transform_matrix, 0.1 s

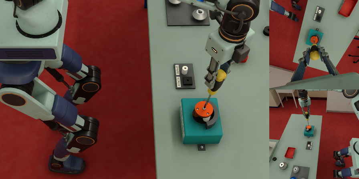R 563 -281 1053, -1 0 -100, 81 58 -1, 31. Base. Camera 337 -857 1891, 1 54 -84, 100 0 1
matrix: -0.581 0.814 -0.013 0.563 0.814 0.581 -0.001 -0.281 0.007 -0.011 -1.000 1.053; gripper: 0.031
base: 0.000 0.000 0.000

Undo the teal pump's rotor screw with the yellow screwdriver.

matrix: -0.096 0.995 -0.014 0.560 0.995 0.096 -0.002 -0.281 -0.001 -0.014 -1.000 1.054; gripper: 0.000
